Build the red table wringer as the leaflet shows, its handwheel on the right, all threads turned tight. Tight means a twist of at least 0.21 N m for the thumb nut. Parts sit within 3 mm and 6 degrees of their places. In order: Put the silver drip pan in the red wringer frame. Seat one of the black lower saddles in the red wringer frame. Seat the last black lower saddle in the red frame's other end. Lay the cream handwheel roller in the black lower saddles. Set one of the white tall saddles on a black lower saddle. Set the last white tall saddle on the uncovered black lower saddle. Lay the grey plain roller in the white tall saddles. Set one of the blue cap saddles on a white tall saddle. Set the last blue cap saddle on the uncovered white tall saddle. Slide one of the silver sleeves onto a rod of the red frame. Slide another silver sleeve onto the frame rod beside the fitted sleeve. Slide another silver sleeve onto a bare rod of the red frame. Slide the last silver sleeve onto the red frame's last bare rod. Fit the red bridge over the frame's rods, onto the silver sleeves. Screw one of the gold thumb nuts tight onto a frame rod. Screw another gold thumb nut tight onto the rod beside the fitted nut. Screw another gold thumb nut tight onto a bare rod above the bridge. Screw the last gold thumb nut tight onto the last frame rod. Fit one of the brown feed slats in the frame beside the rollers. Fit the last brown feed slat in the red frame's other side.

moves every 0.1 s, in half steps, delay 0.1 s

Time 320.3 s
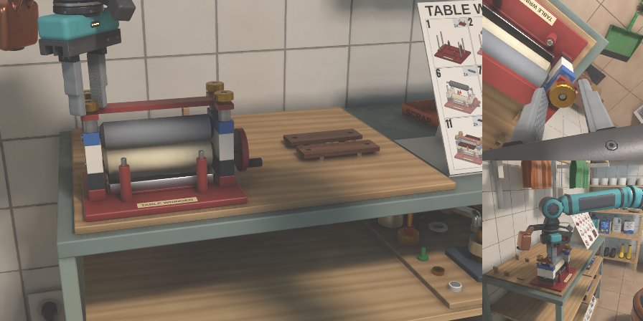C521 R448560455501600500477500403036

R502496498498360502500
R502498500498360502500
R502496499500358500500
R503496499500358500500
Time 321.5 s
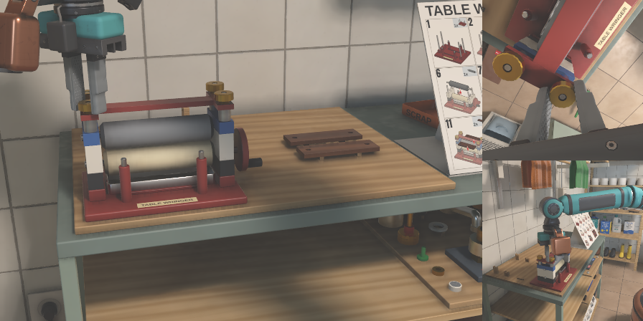C521 R447560455500600500577500436027

R503496500500628500500
R503496500500628500500
R503496499500628500500
R502496499500626500500
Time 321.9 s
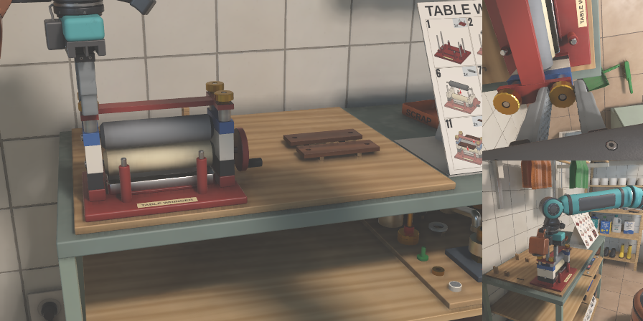C521 R447560455500600500516500401027

R502496498500626500500
R504496498500628500500
R504496499500624500500
R504496498500610500500
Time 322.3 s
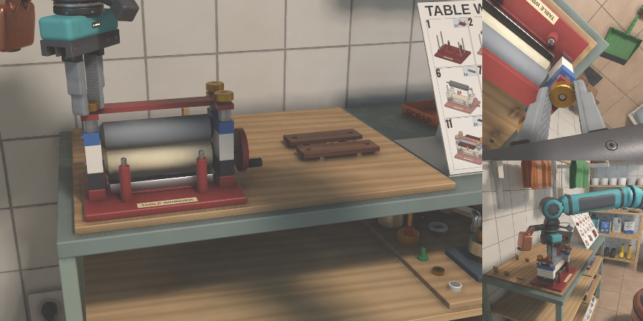C521 R447560455500600500448500415027

R503496498500594500500
R504496499500580500500
R504496498500574500500
R503496499500572500500
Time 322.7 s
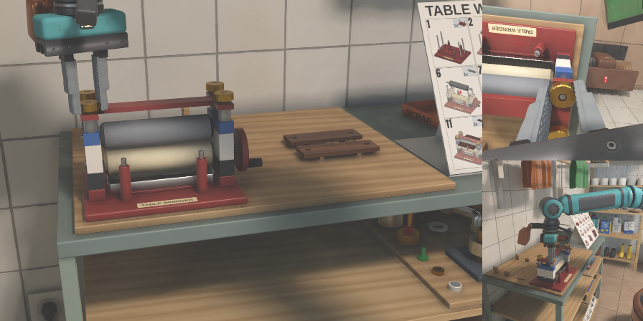C521 R448560455500600500409500458027

R503496499500572500500
R503496499500572500500
R502496499500572500500
R502496498500572500500
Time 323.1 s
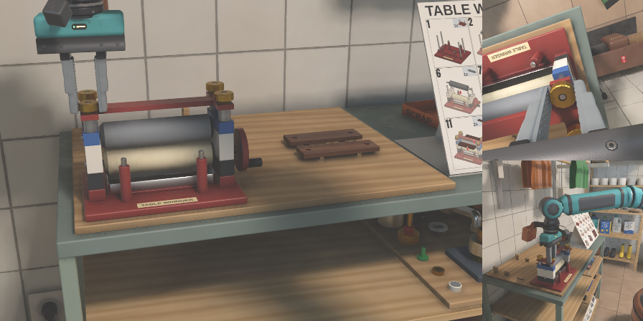C521 R448560455500600500400500492027

R502496498500570500500
R502496498500494500500
hold
hold
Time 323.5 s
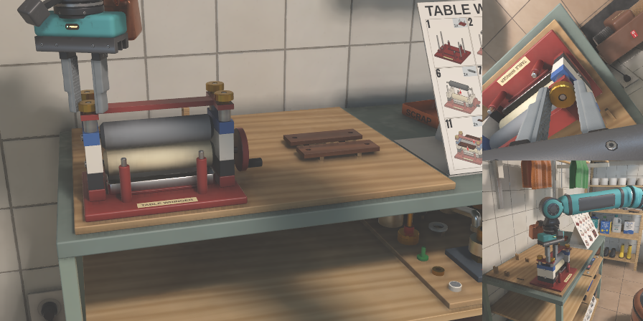C521 R448560455500600500401500514027

hold
hold
R502496500500510500500
R502496500500522500500
